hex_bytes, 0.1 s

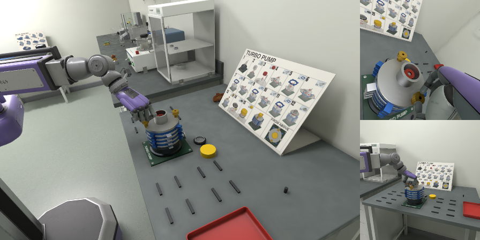R -165 370 584, 0 100 1, 87 0 -49, 2, tips 17 31 105, 18 63 104, 7 32 78, -8 29 71, -16 31 62. Base. Camera 516, -6 54 84, 99 11 0

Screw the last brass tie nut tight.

8037F77FE7FE8038E1FFF8008008008008008008007FD7F08017FC7F27FC8017EF800800800
